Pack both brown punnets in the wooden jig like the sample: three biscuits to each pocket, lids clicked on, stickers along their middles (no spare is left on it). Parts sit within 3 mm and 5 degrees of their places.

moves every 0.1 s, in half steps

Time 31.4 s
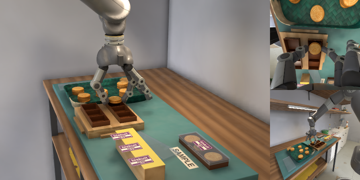C519 R483599513499600500593501537042t500466676i530609670m500531678r470606670e413481464

Rt500496500i500499501m500504499
Rt500496500i500497502
Ri500506495m500503500r500508495
Rt500498500i500511492r500513492
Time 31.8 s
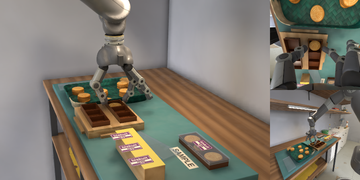C519 R483599513499600500593501537050t500462676i530610668m500535678r470610668e413481464

R498496504i500512491r500513491
R498482510498502499500i500510492m500501500r500510492
R491480531499510497500i500506495
R479490561501522498500r500504496
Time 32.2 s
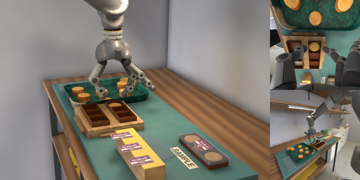C519 R481595518500600500595500531051t500462676i530622660m500536678r470622659e411480465

R469506585500528500500i500504496
R466516594500530500500
R473524580500526500500r500501499
R483526552500518500500
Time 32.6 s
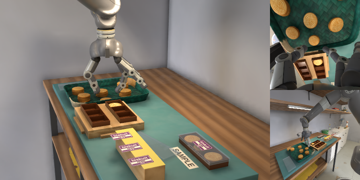C519 R475598534500600499599500513051t500462676i530624657m500536678r470624657e411484475

R490520526
R496510509503502499500
hold
R501502498500500500500
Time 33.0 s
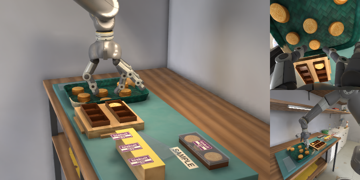C519 R474600538501600500600499509051t500462676i530624657m500536678r470624657e411485477

hold
R500502500
hold
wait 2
R498516499502500501500
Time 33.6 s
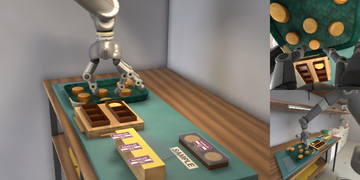C519 R474600538500600499600500509051t500462676i530624657m500536678r470624657e411485477

R497530497
R499534497
R500530500
R500518500
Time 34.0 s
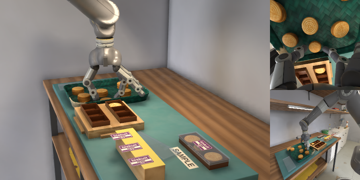C519 R474606538500600500600500509051t500462676i530624657m500536678r470624657e413487478

hold
hold
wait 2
Rt500505500m500495500
hold
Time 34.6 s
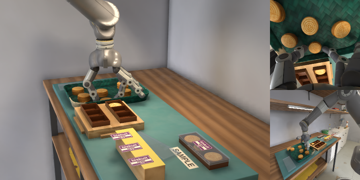C519 R474607537500600500600500509047t500464676i530624657m500534678r470624657e413487479

hold
Rt500505500m500496500
Rt500501500m500499500
R500504500t500503499i500497503m500495499r500498502
Ri500493506m500494498r500495504
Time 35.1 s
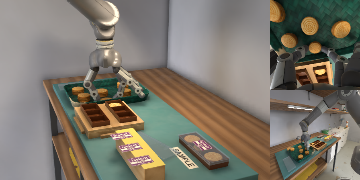C519 R474607537500600500600500509042t500466676i530624657m500531678r470624657e413487479

Rt500504499i500493506m500494499r500493506
Ri500492506r500492506
Ri500492506r500493505
R501490498i500492506r500493505
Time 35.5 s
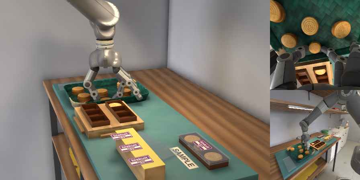C519 R474607537500600500600500509040t500467675i530615665m500530678r470615664e413487479

R502468495t500504499i500492505r500494504
R509448475500492500500i500495503m500495499r500495504
R520442445499482502500i500497502r500495504
R530454419499474502500i500498501r500495503
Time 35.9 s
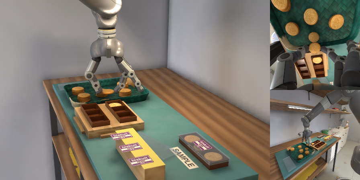C519 R477595529500600500598500518038t500468675i530607670m500529678r470608670e411483473

R534478406500468500500
R529502416500472500500
R522514442499480502500
R511514470499490502500
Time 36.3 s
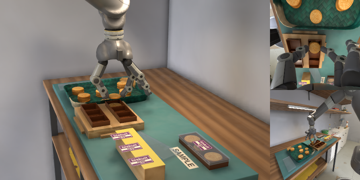C519 R483595514499600501594500535038t500468675i530605671m500529678r470605671e412480464

R503508488
hold
R500502500
hold
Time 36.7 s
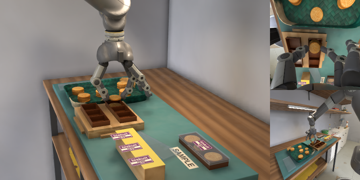C519 R483596513499600500593501536038t500468675i530605671m500529678r470605671e412480464

hold
hold
R500514500501498498500
R499524502499498497500
R499518502
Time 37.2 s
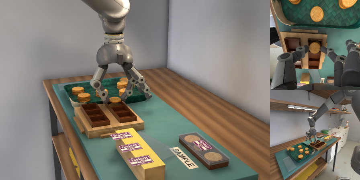C519 R483597513500600500593500537037t500468675i530605671m500529678r470605671e413480464

hold
hold
hold
hold
Rt500502500m500498500
